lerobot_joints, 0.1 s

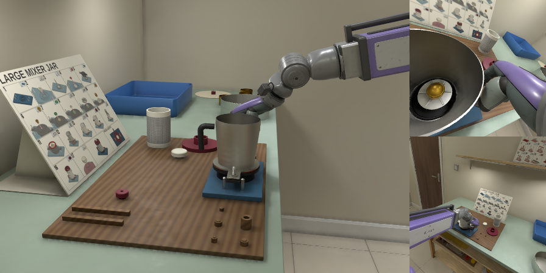R joints 5 76 20 -21 -43 52, 650 -73 76, 11 15 -98, 74 -67 -1, 22, tips 13 28 122, 26 67 123, 6 65 122, -8 29 68, -17 31 58. Torso joints 694. Base. Camera 707 934 406, 3 -95 -30, -100 -4 2
{"j1.pos": 4.7, "j2.pos": 75.9, "j3.pos": 20.4, "j4.pos": -20.6, "j5.pos": -42.5, "j6.pos": 52.0, "grip.pos": 24, "thumb_x.pos": 12.6, "thumb_y.pos": 28.2, "thumb_z.pos": 121.6, "index_x.pos": 25.5, "index_y.pos": 66.7, "index_z.pos": 123.5, "middle_x.pos": 5.6, "middle_y.pos": 64.6, "middle_z.pos": 122.0, "ring_x.pos": -8.0, "ring_y.pos": 28.5, "ring_z.pos": 68.1, "little_x.pos": -16.7, "little_y.pos": 30.9, "little_z.pos": 58.0, "t1.pos": 694.2, "forward.pos": 0.0, "left.pos": 0.0, "turn_left.pos": 0.0}

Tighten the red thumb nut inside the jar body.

{"j1.pos": 10.1, "j2.pos": 76.0, "j3.pos": 23.0, "j4.pos": 4.2, "j5.pos": -38.6, "j6.pos": 11.1, "grip.pos": 26, "thumb_x.pos": 13.1, "thumb_y.pos": 27.2, "thumb_z.pos": 121.6, "index_x.pos": 25.5, "index_y.pos": 68.6, "index_z.pos": 122.9, "middle_x.pos": 5.6, "middle_y.pos": 66.6, "middle_z.pos": 122.1, "ring_x.pos": -8.1, "ring_y.pos": 28.6, "ring_z.pos": 68.2, "little_x.pos": -16.4, "little_y.pos": 30.8, "little_z.pos": 58.7, "t1.pos": 694.1, "forward.pos": 0.0, "left.pos": 0.0, "turn_left.pos": 0.0}
